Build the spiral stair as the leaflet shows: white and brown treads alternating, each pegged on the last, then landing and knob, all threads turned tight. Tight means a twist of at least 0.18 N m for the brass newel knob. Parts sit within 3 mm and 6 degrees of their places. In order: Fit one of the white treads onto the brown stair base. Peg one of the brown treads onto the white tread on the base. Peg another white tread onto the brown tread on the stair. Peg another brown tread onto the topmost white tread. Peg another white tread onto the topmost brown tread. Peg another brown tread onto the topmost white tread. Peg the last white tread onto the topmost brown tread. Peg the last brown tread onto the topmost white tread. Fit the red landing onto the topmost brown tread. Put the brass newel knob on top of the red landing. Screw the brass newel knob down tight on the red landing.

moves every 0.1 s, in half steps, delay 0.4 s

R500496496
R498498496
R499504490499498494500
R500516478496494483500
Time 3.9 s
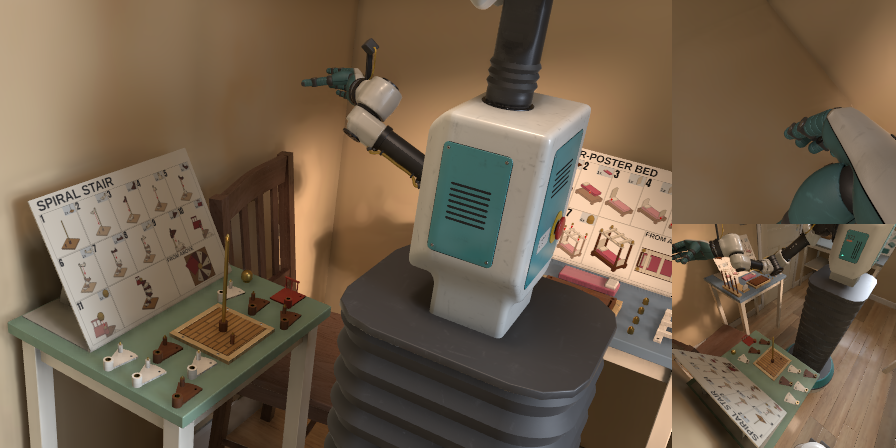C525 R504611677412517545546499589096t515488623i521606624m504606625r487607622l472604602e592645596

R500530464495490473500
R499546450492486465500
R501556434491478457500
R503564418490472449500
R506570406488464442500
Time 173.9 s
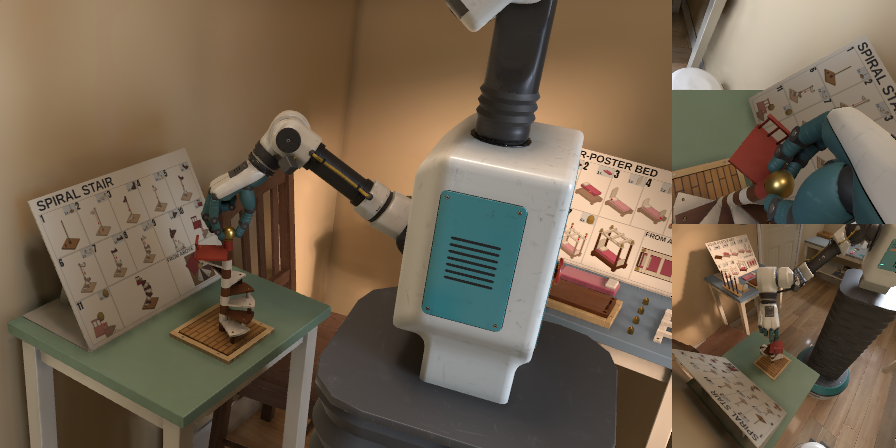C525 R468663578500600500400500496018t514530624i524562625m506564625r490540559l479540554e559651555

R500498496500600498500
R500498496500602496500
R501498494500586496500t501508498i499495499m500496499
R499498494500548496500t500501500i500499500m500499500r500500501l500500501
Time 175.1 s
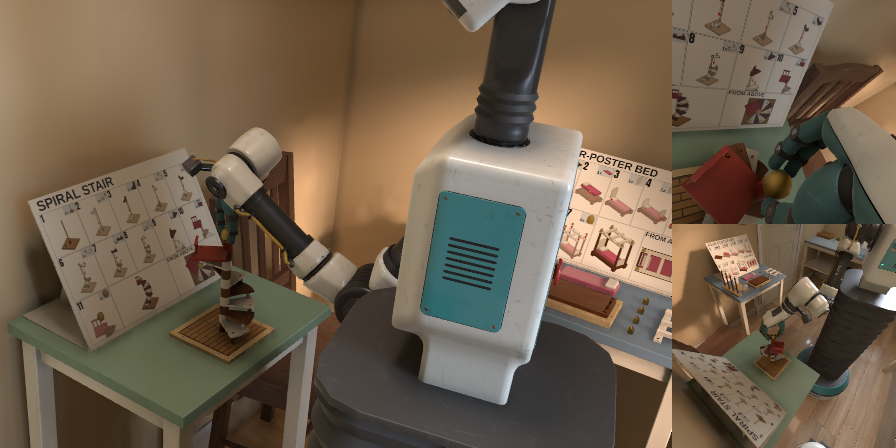C525 R468663578500600500466500594027t515525624i525566626m506567625r490541557l478542552e534660522

R500498498500410500500r500500502
R502496498500404500500
R502496496498402502500r500500502
R500496496498398502500l500499501
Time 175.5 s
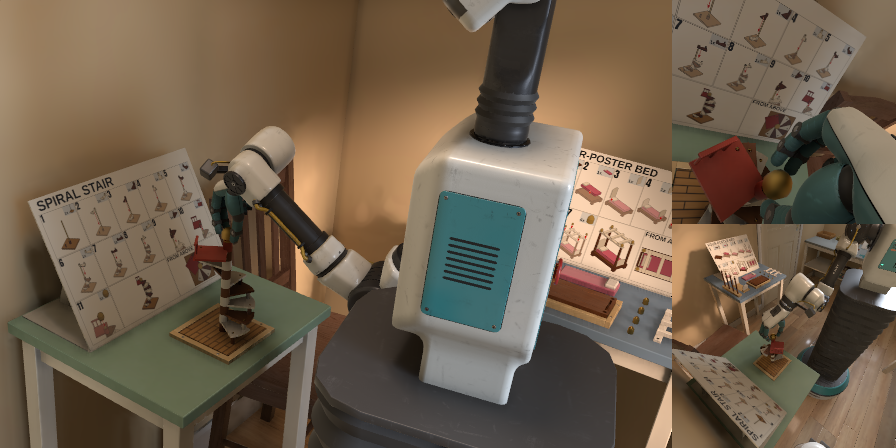C525 R468663578500600500436500577030t515524624i524570626m506569626r490539563l478540557e543661532

R500496496498396500500
R498496498498394500500
R498494498498394502500l501500501
R498494498498392502500
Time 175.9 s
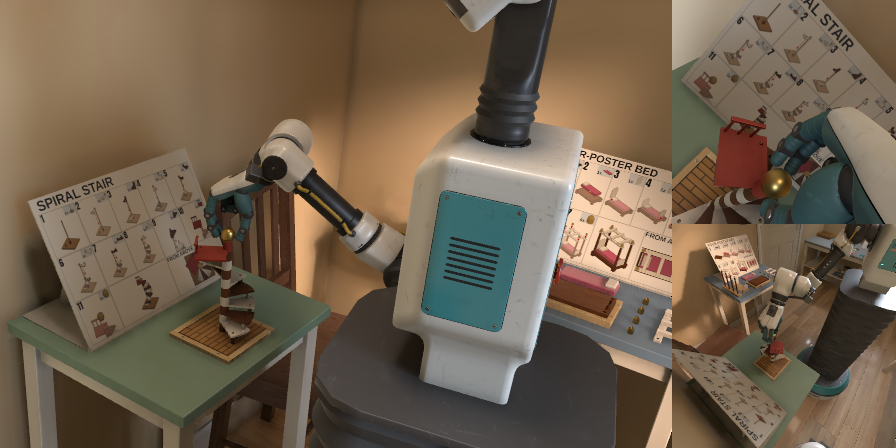C525 R468663578500600501404500527030t515525624i524570626m506569626r490540565l478540558e556655548

R500494498498400502500
R498496496498436502500
R500496496500476500500
hold
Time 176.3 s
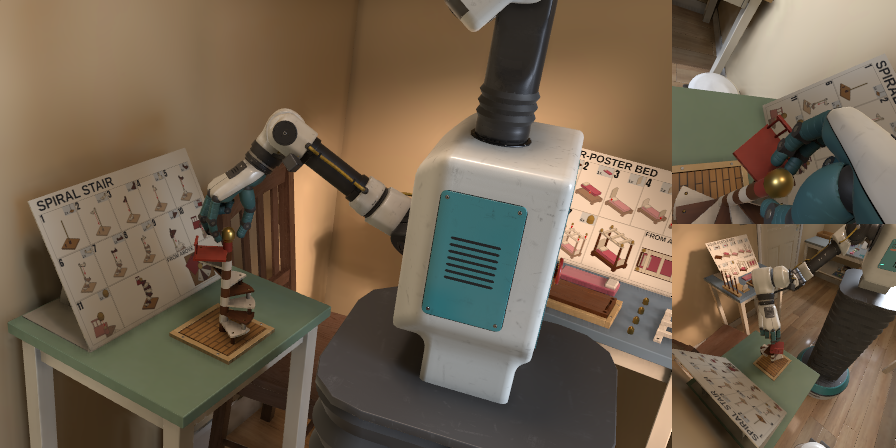C525 R468663578500600500416501445030t515525624i524570626m506569626r490540566l479539560e551643562

Rt500504500i500494499m500494499
R502496500500500500500
Rt500504500i500494500m500495500
Rt500504500i500496500m501500500
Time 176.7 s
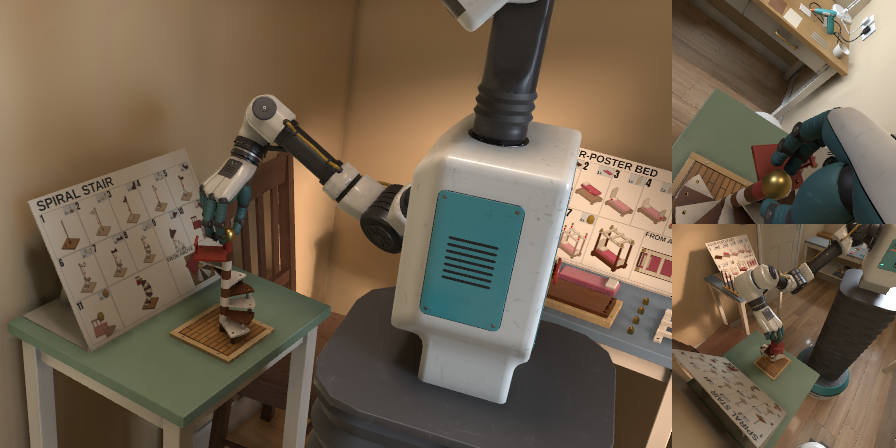C525 R468663578500600499443499418030t515525624i524570626m506569626r490540566l479539560e543641561

Rt500502500i499500500m500499500
Rt500507498i499498499m500497498r500501498l500500498
Rt501512496i499496498m500494497r500500497
Ri499495498m500495498r500500497l501500497
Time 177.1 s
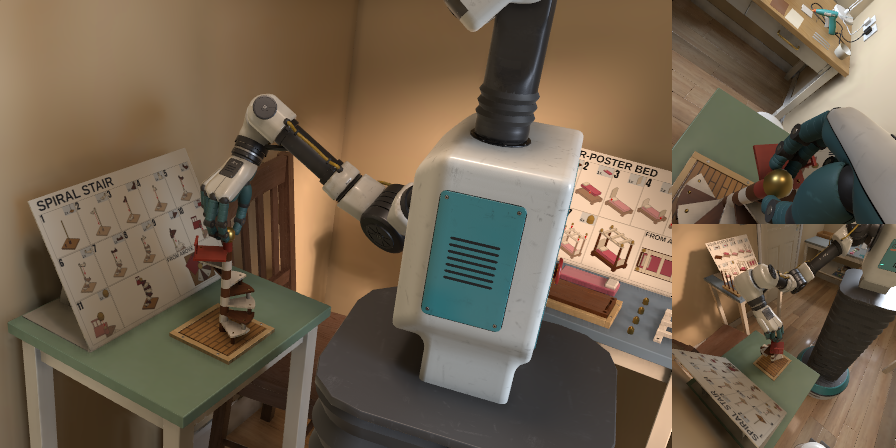C525 R468663578500600499443499418022t515528624i524564625m506565625r490540566l479539560e543640561

R500496496500508500500t500511497i499493498m500493498r500500497
R500496496502544500500t500511497r500500497l501500497
R500498498502582500500r500500497
R502498496500602500500t502513497r500500497l500500498
R502498498500606500500r500500497l500500498
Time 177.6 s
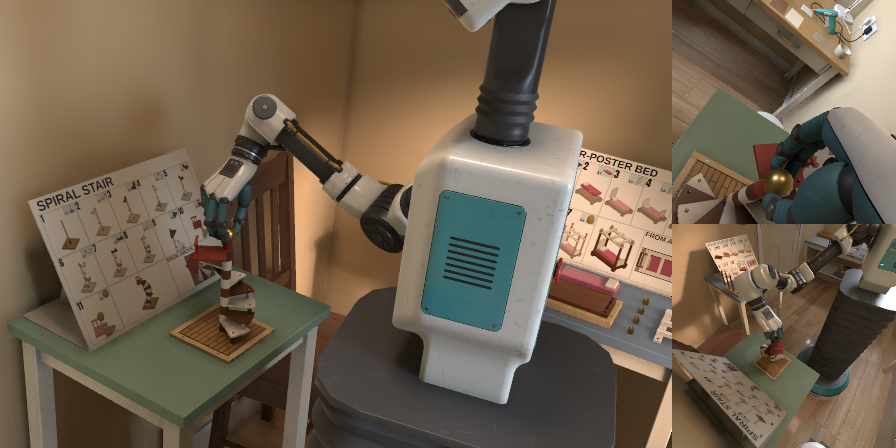C525 R468663578500600499443499418019t516530624i523564625m506564625r490540563l479539557e544641561

R500498498500608500500l500500498
R498498496500606500500m499492497r500501498l500501498
R498498496500604500500
R500498498502600500500
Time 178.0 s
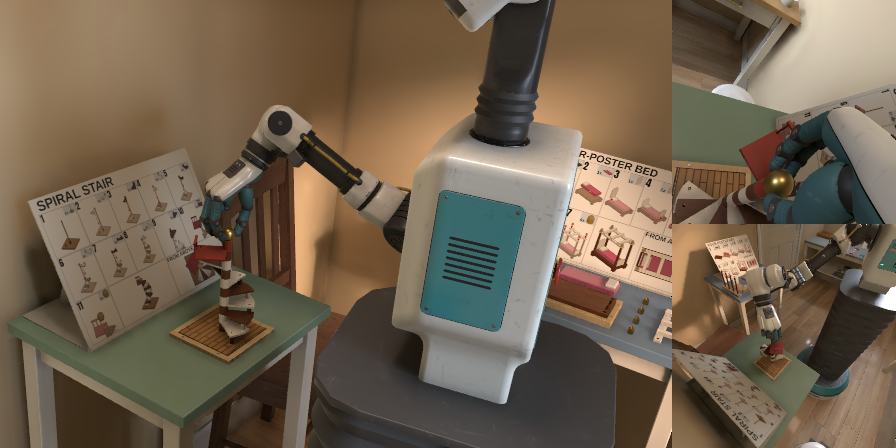C525 R468663578500600500407500463019t514530624i523563625m507564625r491540560l479539554e558646560

R500498498502598498500r499501499l500501499
R500498496500598498500
R500498496500600498500
R500498498500602498500m500494498r500501499
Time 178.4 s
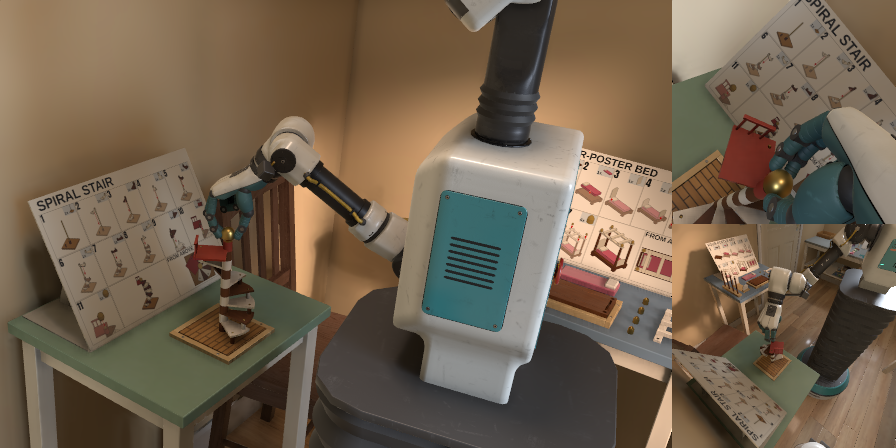C525 R468663578499600499407500536018t515530624i524563625m506564625r491540558l479540552e553658543

R500498496500580496500t501506498i500497499m500497499r500501500
Rt500499500i500501500m500501500r500499500
R500498498500500498500t500498500i500503500m500502500r500499500
R502498498500478500500t500497500i500504500m500504500
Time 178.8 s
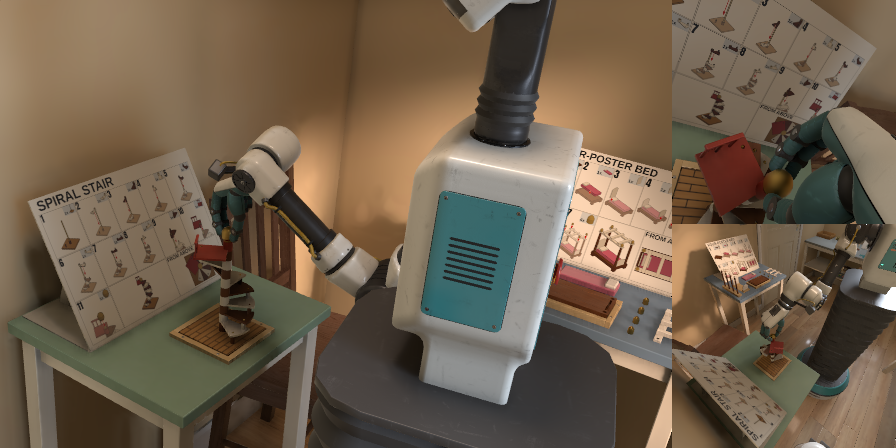C525 R468663578498600500454500589018t515530624i524563625m506564625r490541557l478541551e535661523

R502496496500466500500
R500496496500464500500i500501500
R498496496500464500500t500499500i500501500m500501500r500499502l500499503
R500498496500464500500r500499506
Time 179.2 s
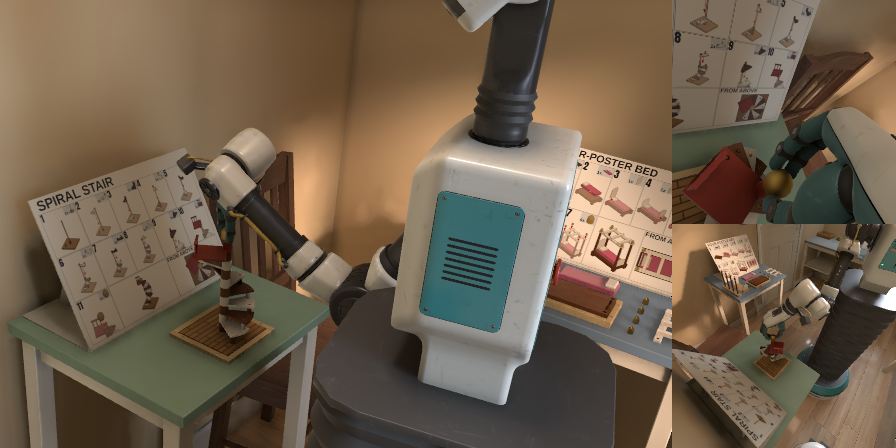C525 R468663578500600500476500597022t514528624i524565625m506565625r490541557l478541551e531660521

R500496498500448500500r500500505l501497504
R502498500500424500500r500500503l501499505
R502496500500406500500t501499500r500500502
R502496498500400500500m500501500r500500502l500500503
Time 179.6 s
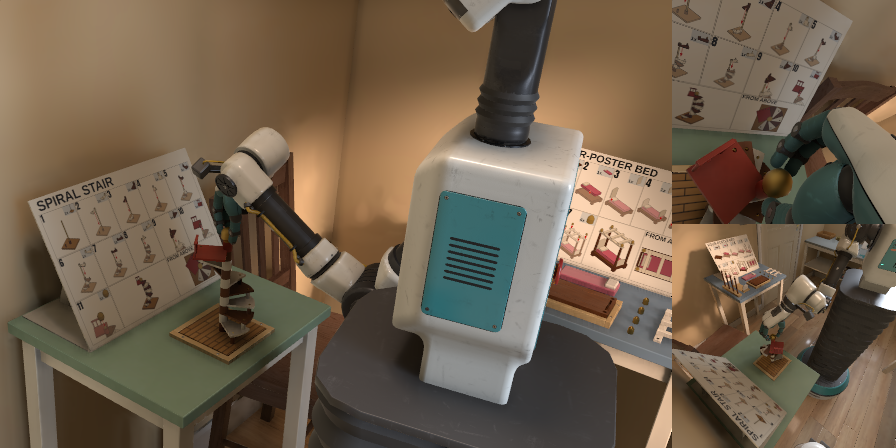C525 R468663578500600500450500587027t514526624i524568625m506568625r490540558l478541553e538661526

R500496496498400502500r500500502
R501496494498398502500r500500502l500500501
R500496496498396500500r500500502
R498494498498392500500
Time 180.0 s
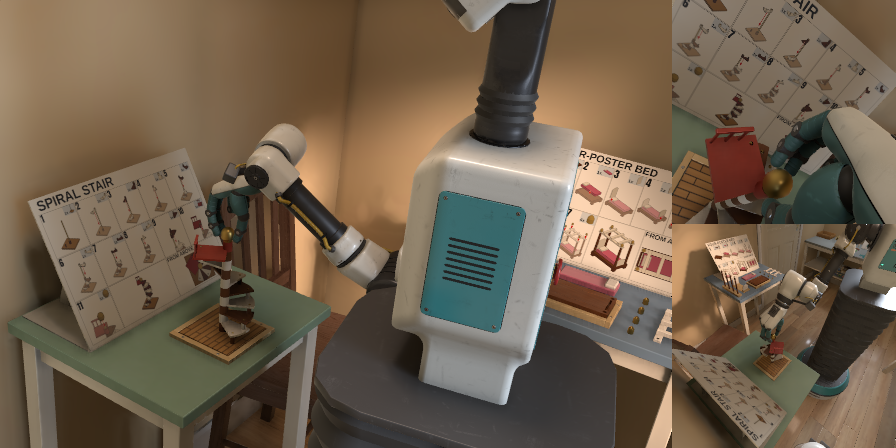C525 R468663578501600500417500555028t515525624i524568625m506568625r490540563l479539558e549659539

R498494498498392502500
R498496498498394502500
R498496498498410502500
R498494496498448502500
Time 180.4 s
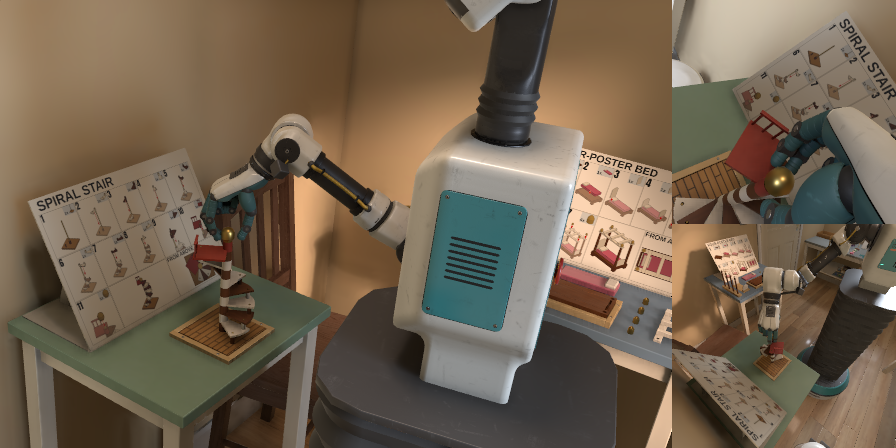C525 R469663578501600501403501475029t515525624i524568625m506569625r490540566l479539559e557645560

R500496496500484500500
R504496498
hold
hold
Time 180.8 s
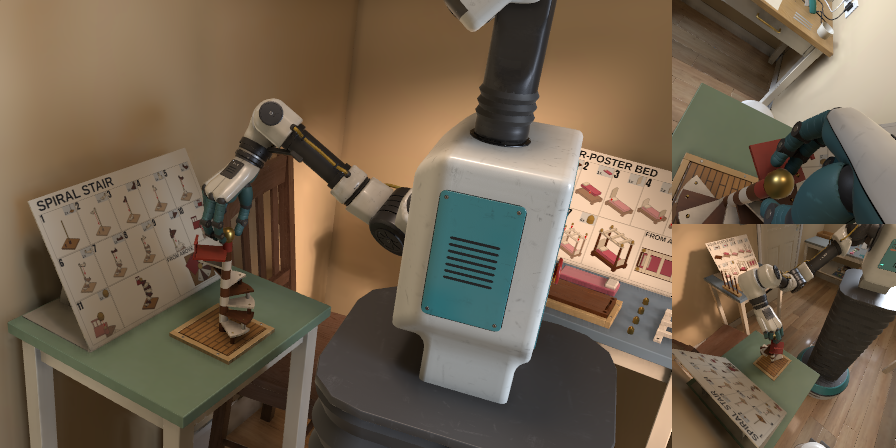C525 R468663578500600499441499419029t515525624i524568625m506569625r490540566l479539559e543641561

hold
Rt500504500i500497500m500495500
hold
Rt500504500i500496500m500495500
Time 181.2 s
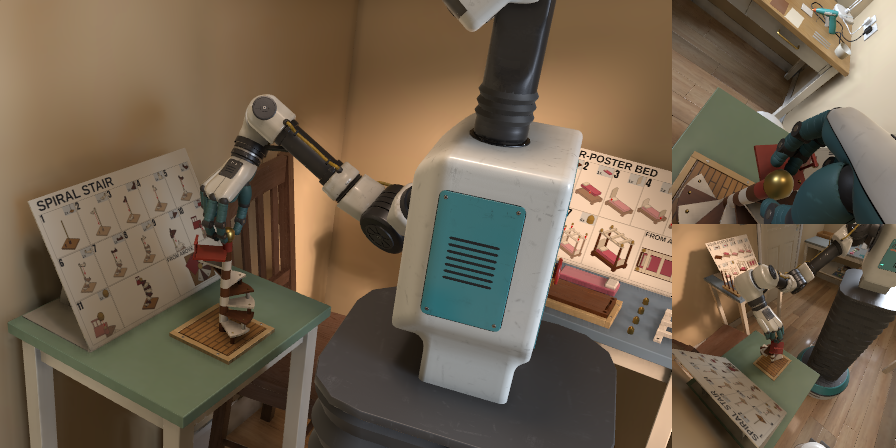C525 R468663578500600500443500418029t515525624i524568625m506569625r490540566l479539559e543641561

Rt500501500i500496500m500495500
Rt500499500m500498500
Rt500501500i500501500
Rt500507499i499499500m500497499r500501499l500500499
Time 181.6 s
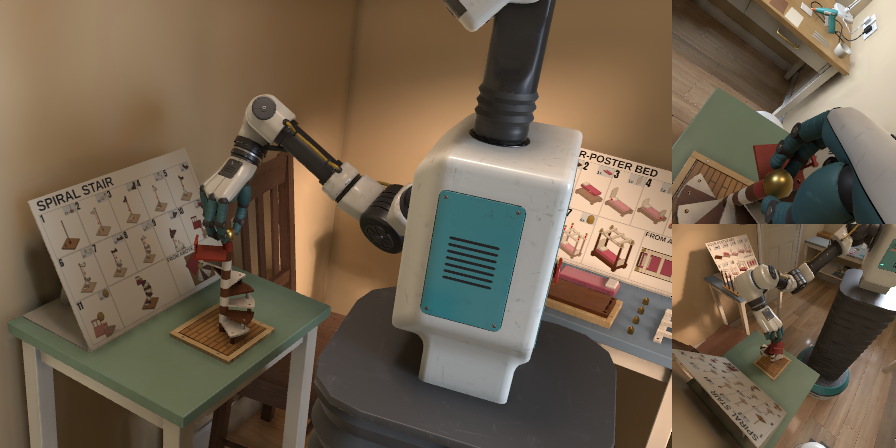C525 R468663578500600500443500418022t515527624i524565625m506565625r490540566l479539559e543641561

Rt501513497i499496499m500495498r500500497l501500497
R502498498500516500500t501513496i499495498m500494497
R502498498500556500500t501511497r500500497l501501497
R502498498502590500500t501512497i499494498m500493497r500500497
R502496496502604500500t501513497i499493499m500492498r500500497l500500498
R500496496500606500500r500500497l500500498
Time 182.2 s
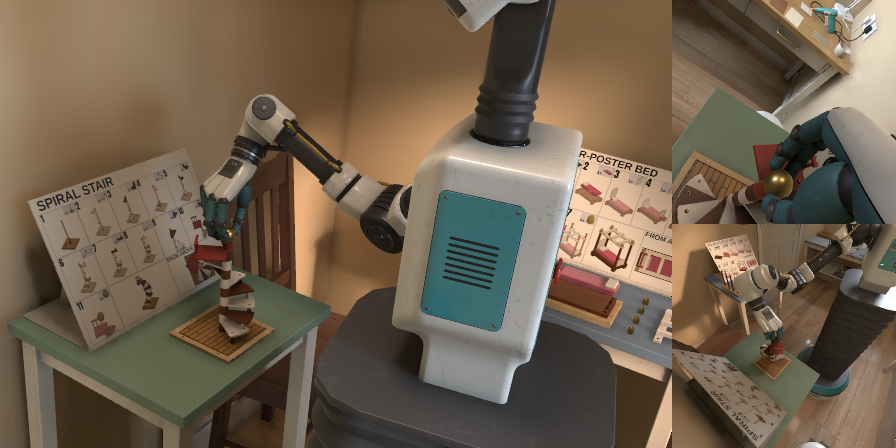C525 R468663578500600500442500419019t515529624i524564625m506563626r490540564l479539557e544641561

R500498496500606500500m500491497l500500498
R498498496500606500500r500501497l500501498
R500498496500602500500
R500498498500600500500
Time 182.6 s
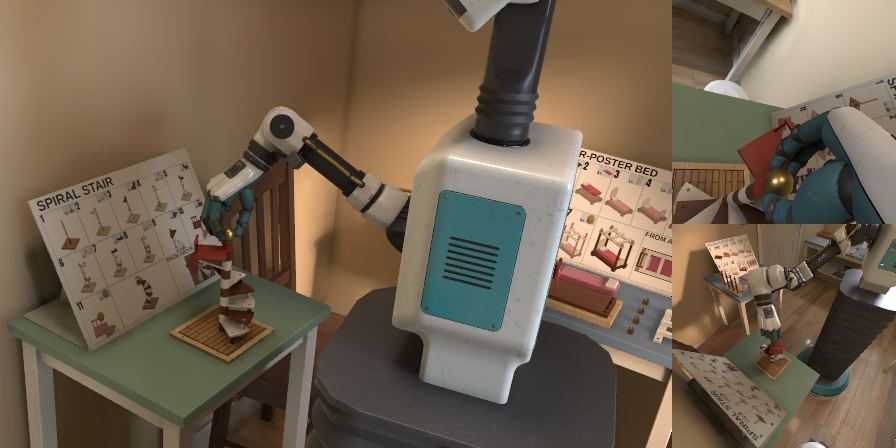C525 R468663578500600500408500460019t515530624i524564625m506564625r490540561l479540555e557644561

R500498498502598498500t502514496r499501499l500501499
R500498496500600498500
R500500496500602496500
R500498496500600496500t502511497i499495498m499493497r500501499
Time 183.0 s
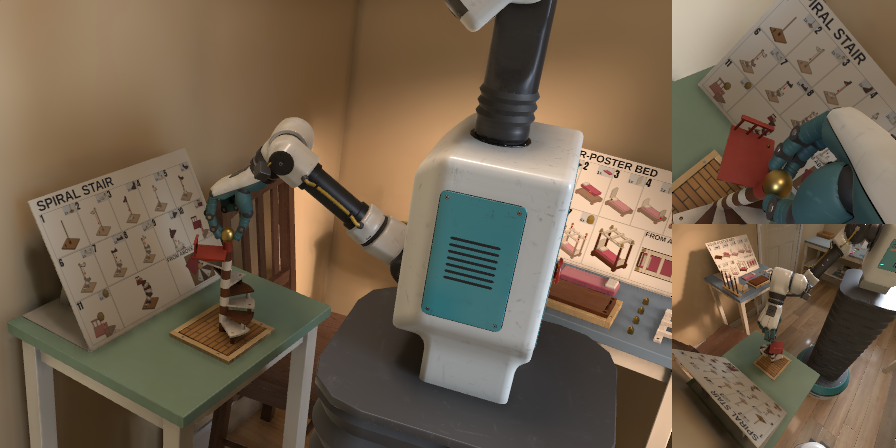C525 R468663578499600499409499541019t515529624i524563625m507563626r490541557l479540552e552658542

R499498494500566498500t501504499i500498499m500498499r500501500
Rt501499500i500501500m500502500r500499500
R502496498500492498500t502497500i500503500m500504500r500499500
R502496498500474498500t502495500i500505500m500505500
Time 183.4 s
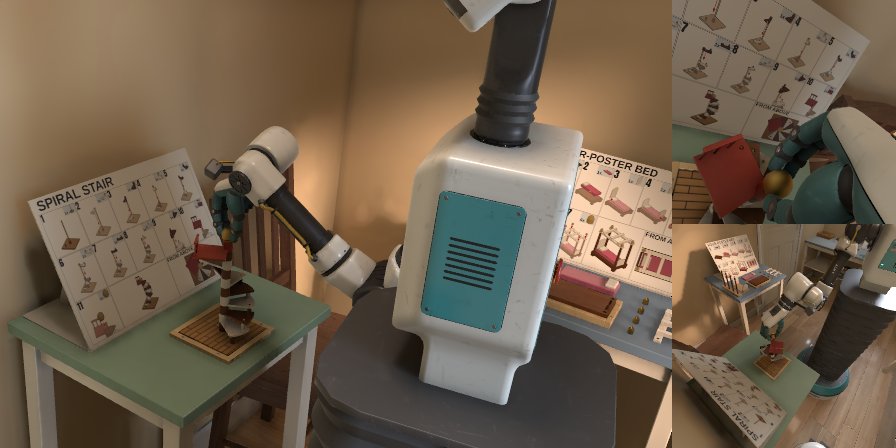C525 R468663578499600499451500587018t514529624i524563625m507563626r490541557l478541551e538661526

R500498496500466498500i500504500
R500498496500464500500t500499500i500503500m500503500r500500502l500499501
R500498496500464500500r500498503l501498503
R500496496500464500500t500501500r500499506l501498505
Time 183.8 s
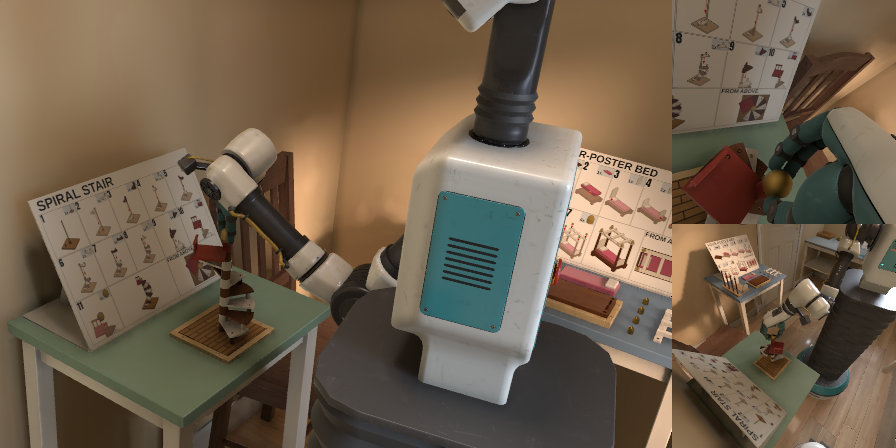C525 R468663578500600500472500596024t514526624i524565625m507566625r490541557l478541551e533660522

R500496496500464500500r500500504l500500504
R502496498500466502500r500500502l500500502
R502496498500468502500r500500502l500500502
R500496498500468500500r500500502
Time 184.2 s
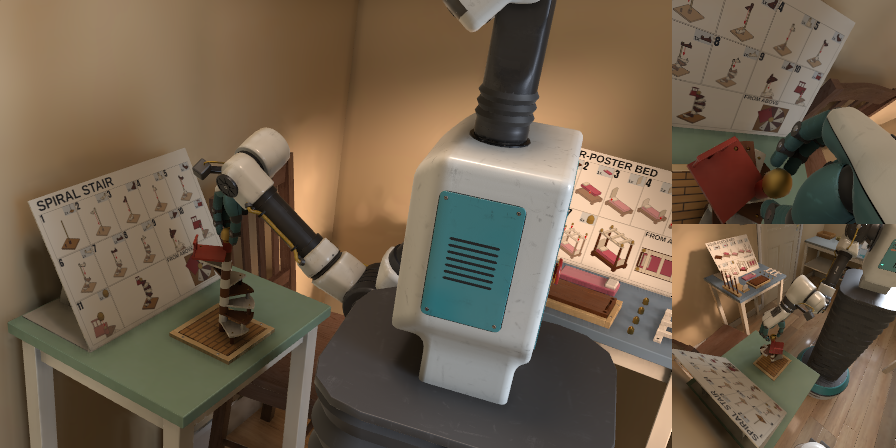C525 R468663578500600500452500587029t515524624i524568625m507569625r490540558l478540553e537661525

R500496498500468500500m500499500r500500502l500500502
R500496498500466500500r500500502
R500498498500454500500
R500498498500430500500l501500501
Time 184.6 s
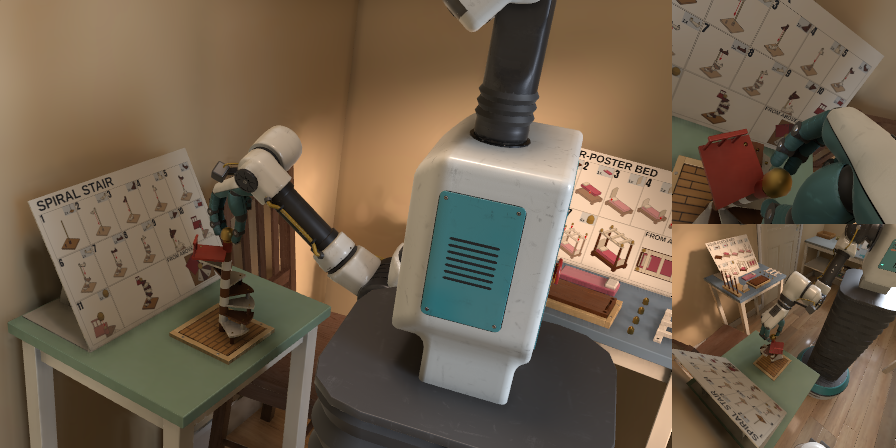C525 R468663578500600500431500573029t515525624i524569625m507569625r490540563l478539557e543661531

R500496498500410500500
R500496498498400502500
R500496498498396502500
R500496498498394502500
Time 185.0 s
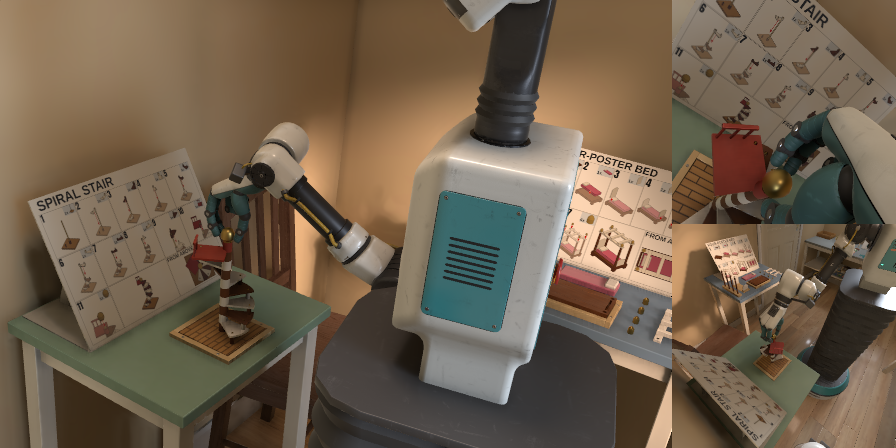C525 R468663578500600500411500546029t515525624i524569625m507569625r490540565l478539559e553657545

R498494496498394500500
R498494498498394500500
R498494496498408502500
R498496496500448502500
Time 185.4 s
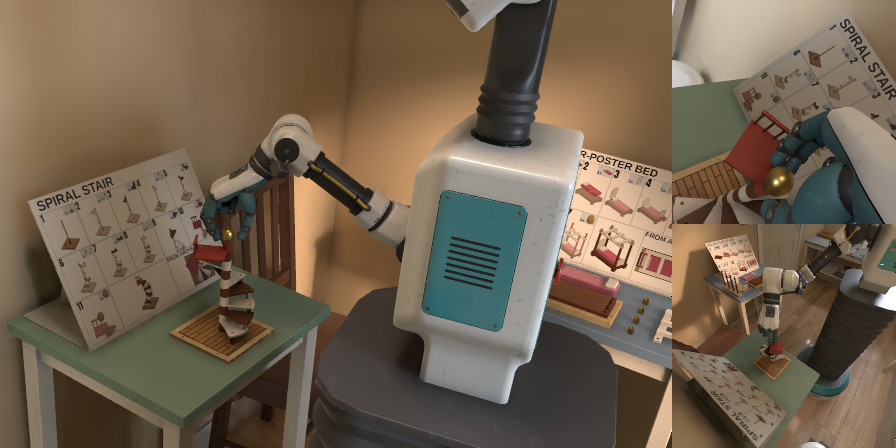C525 R468663578501600500403501475029t515525624i524569625m507569625r490540566l479539559e558645561

hold
R504496498500498500500
hold
hold
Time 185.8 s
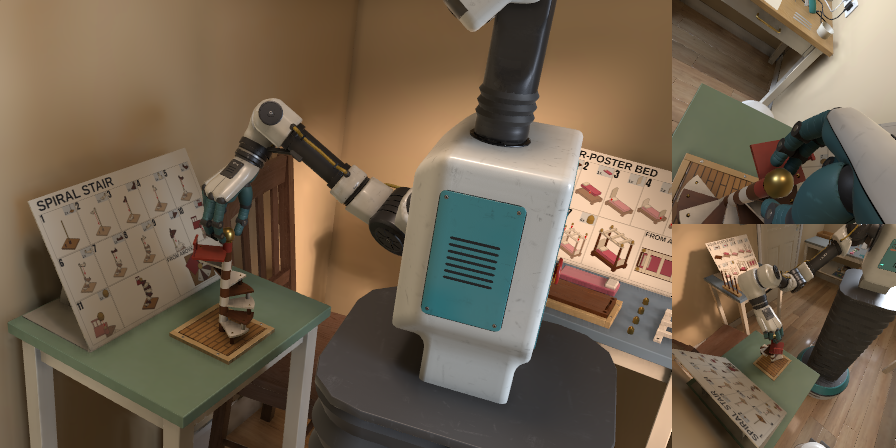C525 R468663578500600499441500420029t515525624i524569625m507569625r490540566l479539560e543641561

R498494498
R496494498
R496494498
hold
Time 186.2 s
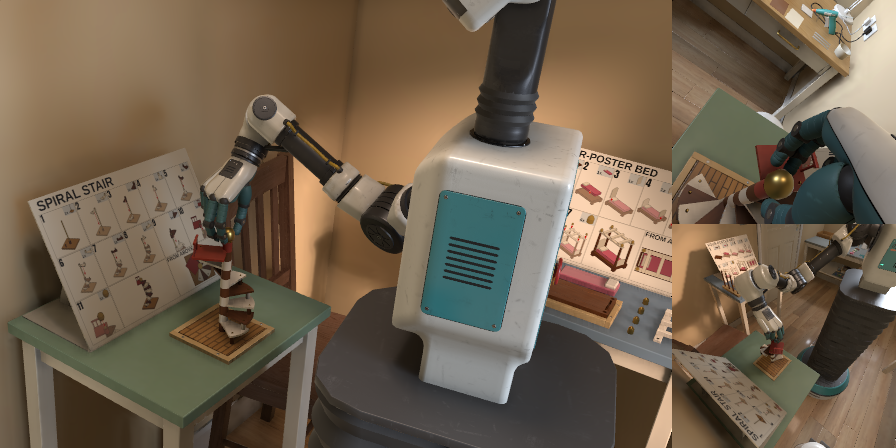C525 R468663578500600499443499418029t515525624i524569625m507569625r490540566l479539560e543641561

hold
Rt500505500i500496500m500495500
hold
Rt500505500i500496500m500495500
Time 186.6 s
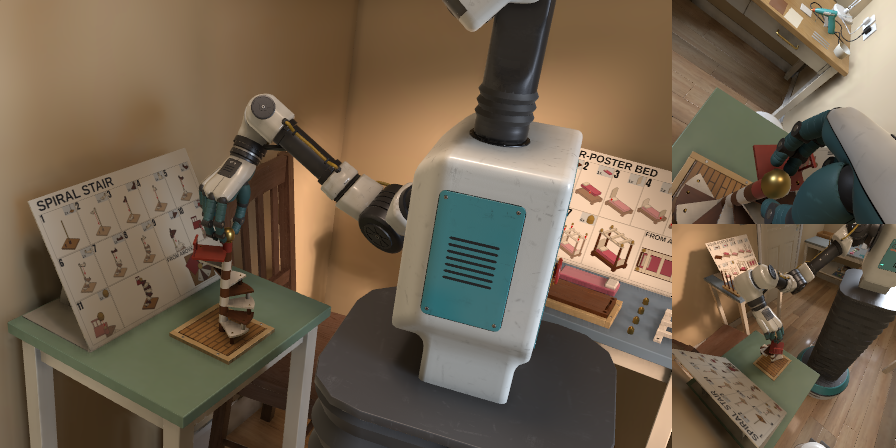C525 R467663578500600499443499418029t515525624i524569625m507569625r490540566l479539560e542640561

Rt500499500i499496500m500494500
Ri499496500
Rt501508498i499498499m499497498
Rt502522494i499494498m499494496r500501498l500500498
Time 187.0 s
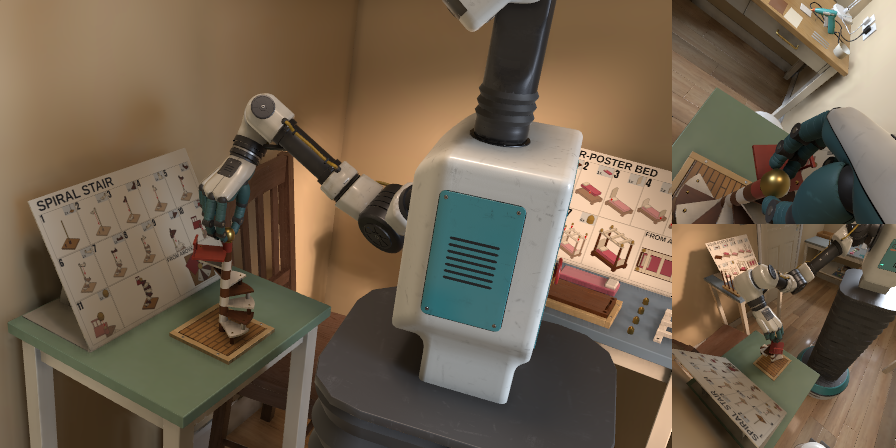C525 R468663578500600499443500418021t515528625i524565625m507564626r490540566l479539560e542640561

Rt503531488i498489496m499489494r500500497
R502496496500504500500t504531488i498486495m499487494r500500497l501500497
R502496496500520500500i498485495m499486494r500500497
R500496496502540500500r500500497l501500498
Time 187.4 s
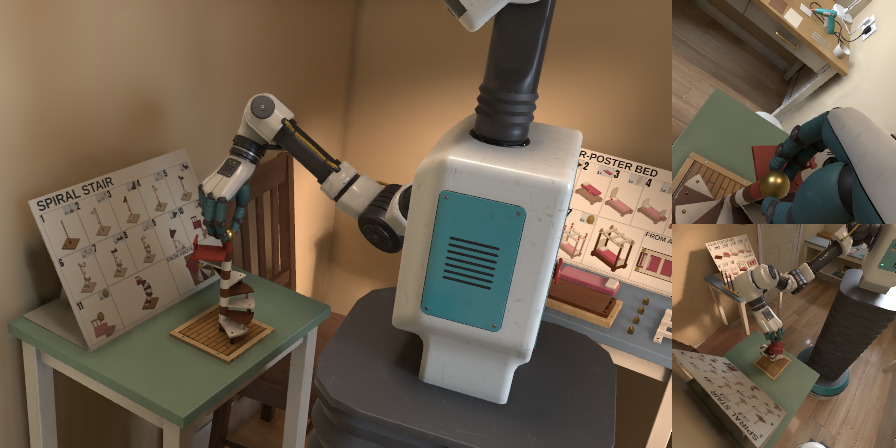C525 R467663578500600499443500418018t515529624i524564625m506561625r490540565l479539559e542640561

R502496498502550500500r500500497l500500498
R502496496500552500500r500500497l500500498
R500496498500552500500
R500496496500552500500t507529488m501487494r500501498l500501498
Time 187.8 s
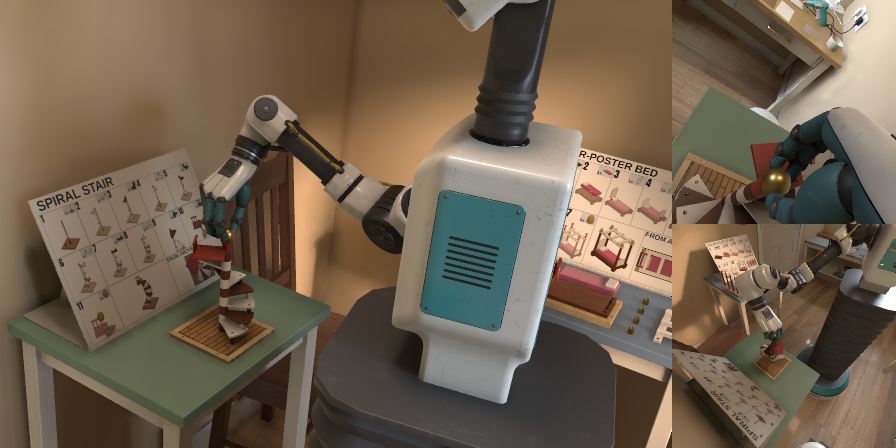C525 R468663578500600500432500427016t513531624i524563625m505560625r490540561l479539556e547642562

R500496496500552500500
R500496498502552500500
R500496496502552500500t508529488r499501499l500501498
R500496496500552500500
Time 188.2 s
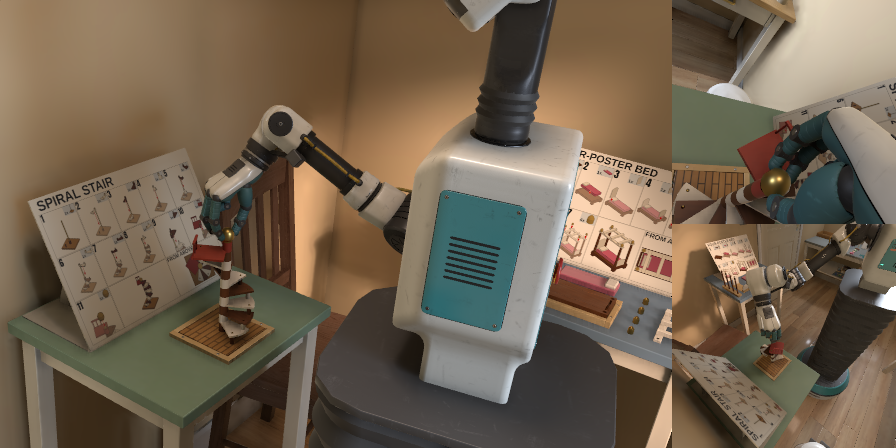C525 R468663578500600499410500457016t512531624i524563625m505561625r490540558l479540553e556644561

R498496496500552500500
R500496498500552500500t510530488m499485493r500501499
R500496498500552500500
R500496498500550498500
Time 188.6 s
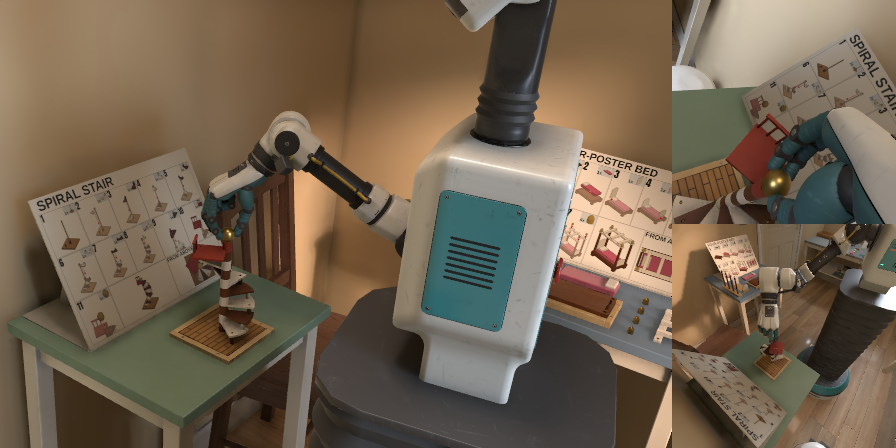C525 R468663578500600500400500493016t511531624i524562625m507562625r490541557l478541551e559649557

R500496496502538498500t512530488r500501499
R500496496502526498500
R500496498500520500500
R500496498500518500500
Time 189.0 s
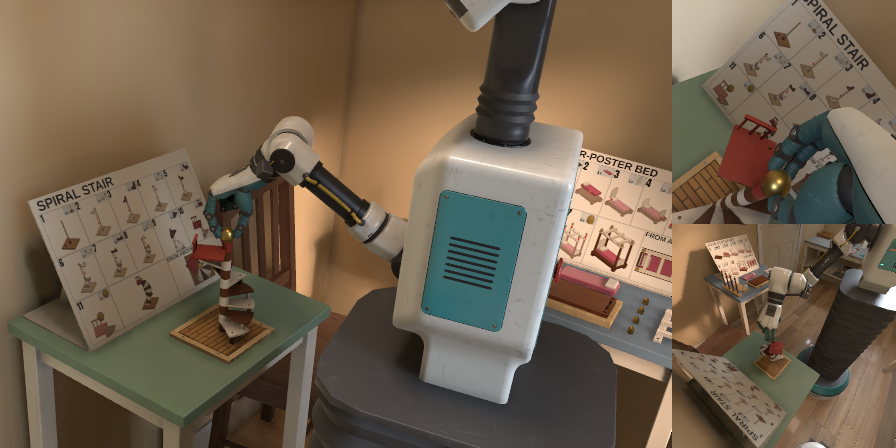C525 R468663578499600499403500525016t510531624i525562625m507562625r490542556l478541551e557653551

R498496498500518500500t513530488
R498496496500518500500
R500496496500518498500
R500496496500518498500t514530487m498484492
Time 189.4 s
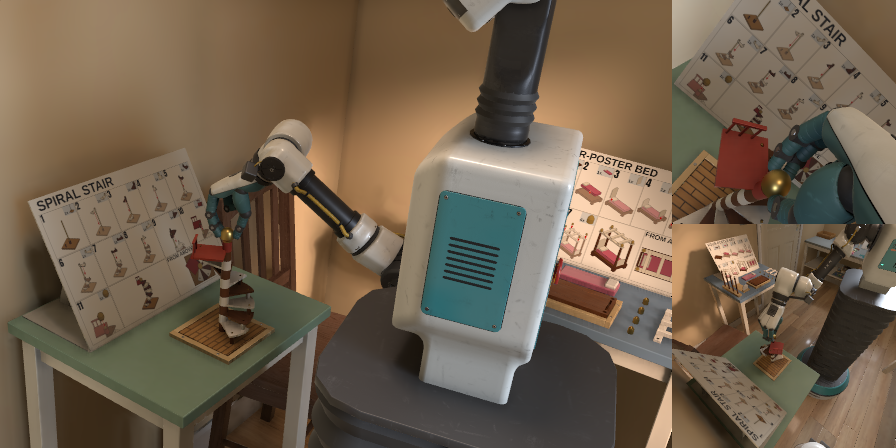C525 R468663578499600499410500543016t511531624i525562625m507562625r490543556l478541551e553657544

R500496498500518500500
R500496498502518500500
R500496498502518500500i496485494m500485493
R498496496500518500500
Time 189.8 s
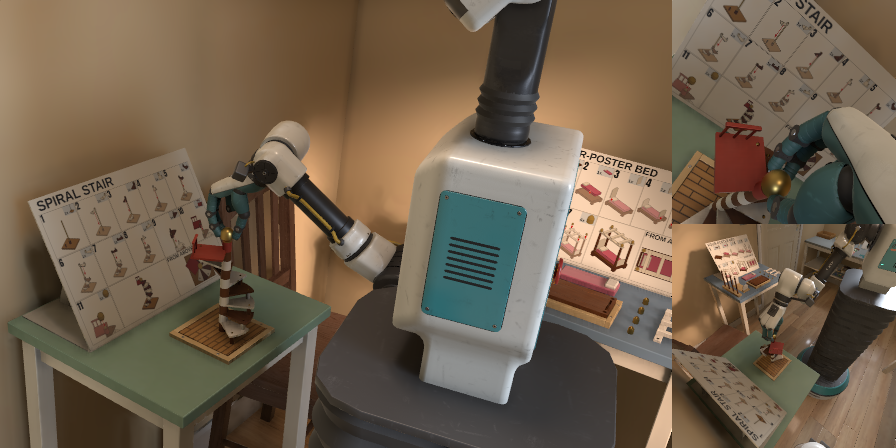C525 R468663578500600499416500554016t511531624i525562625m507562625r490543556l478541551e549659540

R500496498500518500500
R500496498500498500500
hold
hold
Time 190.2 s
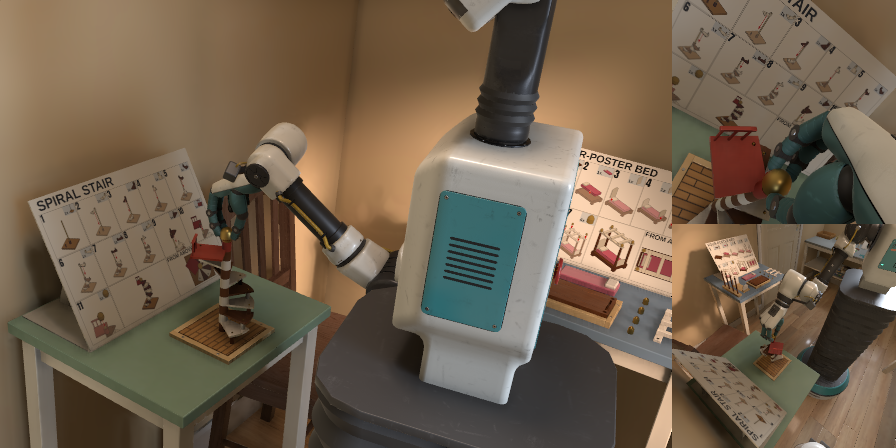C525 R468663578500600500423500563016t513531624i524562625m505562625r490543556l478541551e546660535

hold
hold
R500496496500492500500
R500496496500482500500t509522492i497488496m501489495
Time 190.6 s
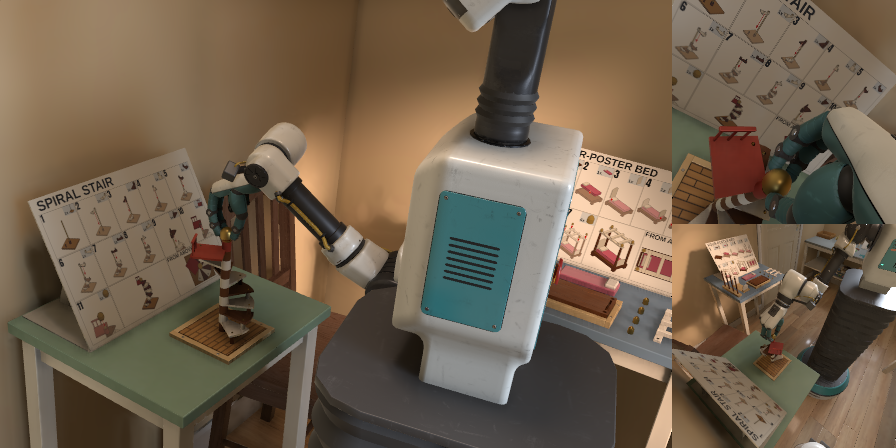C525 R468663578499600500423500563016t513531624i524563625m505562625r490543556l478541551e546660535

R500498498500480500500t503508498i499496499m500496499
R500498498500482500500t499499500i500501500m500501500
R500498496500488500500t499497500i500503500m499503500
R500496496500492500500t499496500i500505500m500505500
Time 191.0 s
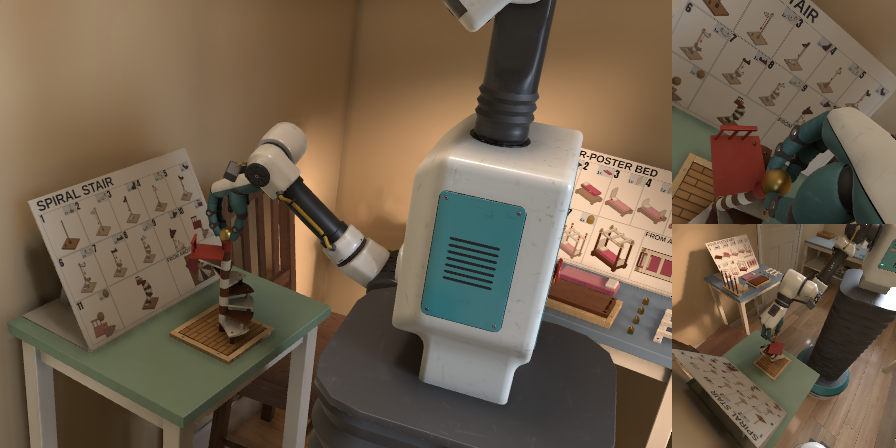C525 R468662578500600500419500558016t515531624i524563625m505562625r490543556l478541551e548660537

R498496498t500494500i500507500m501508500r500500503l500500503
Rt501495500i500504500m501506500r500499504l500499503
Rt501498500m501503500r500498507l501498506
Rr500499504l500499504
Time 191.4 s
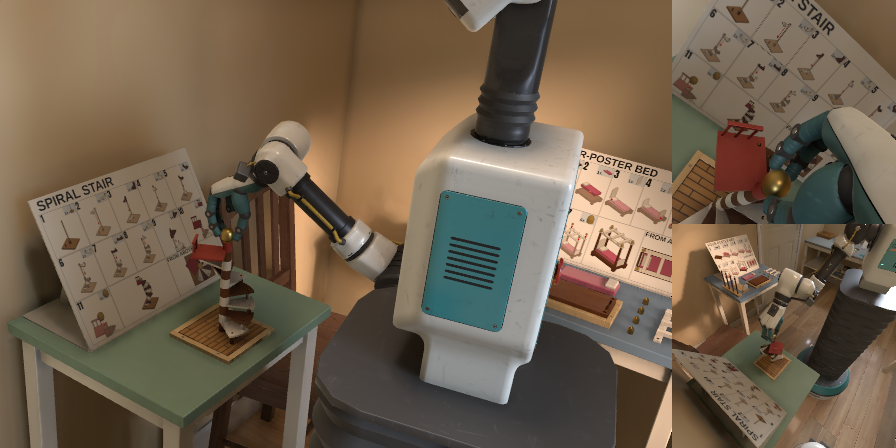C525 R468663578500600500413500550022t514528624i524566625m504564625r490543556l478541551e550659540

Rr500501503l500500503
Rr500500502l500500502
Rr500500502
R500486496t501488500i500512500m501512500
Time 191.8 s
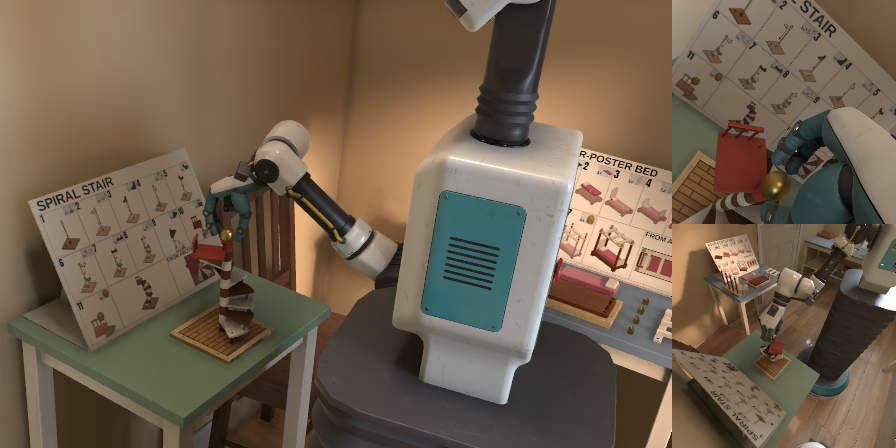C525 R468663578500600500413500549032t514523624i524571625m506571625r490541562l479540556e550658541

R500468496t501485500i500515500m501515500r500499501l501500501
R498452496m500512500r500499501
R495446491498504502500t500494500r500499501
R484448478494508503500
R470458459487514507500
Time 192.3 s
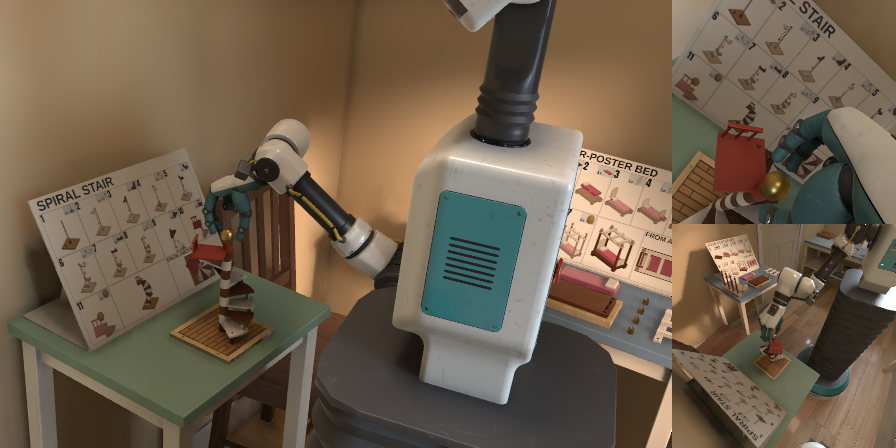C525 R468661578500600500413500549045t515517624i524577625m506577625r490541565l478539558e550658541

R460462443483518510500
R453462432480522514500
R453464434482522514500
R460470441485520512500
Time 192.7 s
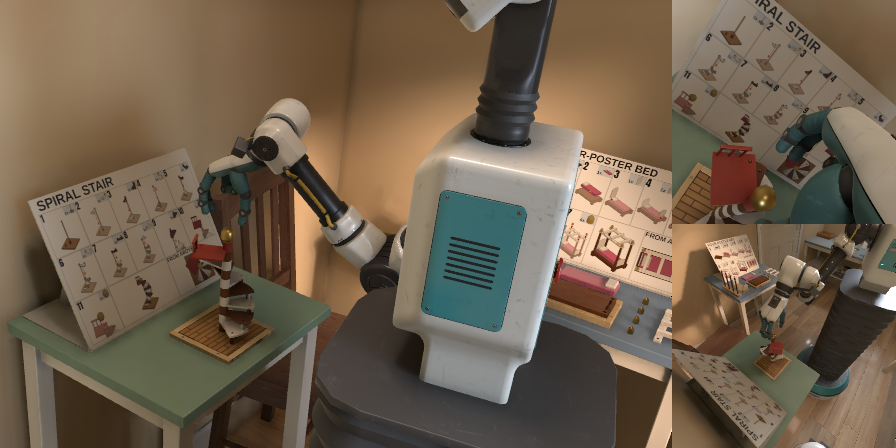C525 R464650574497600495416500554062t515508624i524585625m506585625r490540566l479540559e540656539

R471476457489516511500
R481482470493510507500
R490488483496506504500
hold
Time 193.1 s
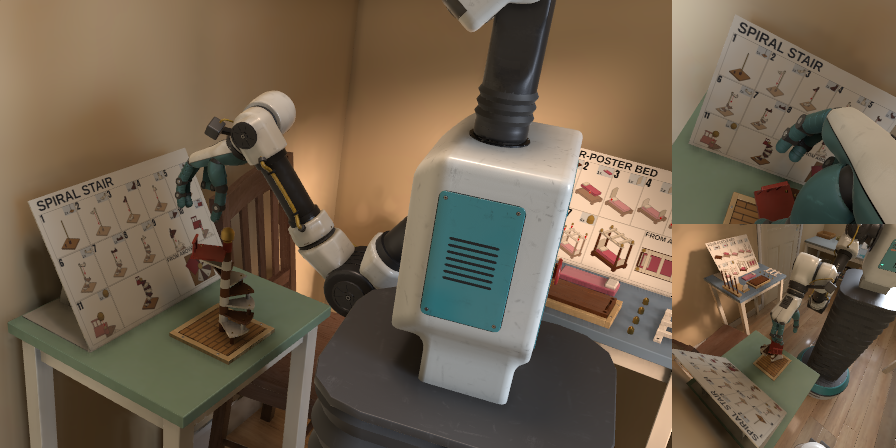C525 R455644560485598483425500566062t515508624i524585625m506585625r490540566l479540559e525655524

hold
R500496496
hold
hold
